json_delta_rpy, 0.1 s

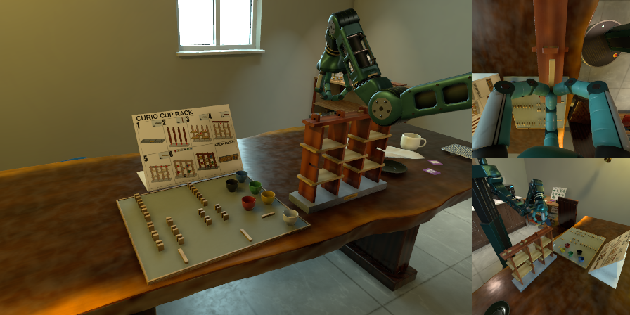R 513 -349 376, -4 -6 -100, -38 92 -4, 3, tips 0 -13 137, 11 6 137, -4 2 134. Base. Camera 385 703 605, 36 -84 -39, -92 -40 2

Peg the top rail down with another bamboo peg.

{"arm": {"position": {"x": -0.4, "y": -1.1, "z": -5.6}, "grip": 0.00}}
